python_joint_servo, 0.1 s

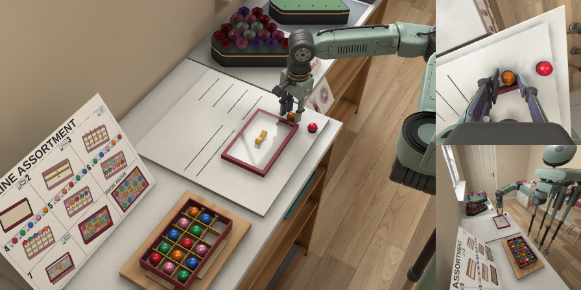R joints 85 103 -91 117 101 -84 142, 615 -194 44, 0 0 -100, -93 37 0, 37. Torso joints 604. Base. Camera 221 900 1183, 34 -57 -75, -86 -51 0
arm.servo_j([1.491, 1.792, -1.580, 2.036, 1.768, -1.466, 2.481])
arm.gripper.move(0.037)
torso.move(0.604)
base.move(0.000, 0.000, 0.000)

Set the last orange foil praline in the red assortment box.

arm.gripper.move(0.024)
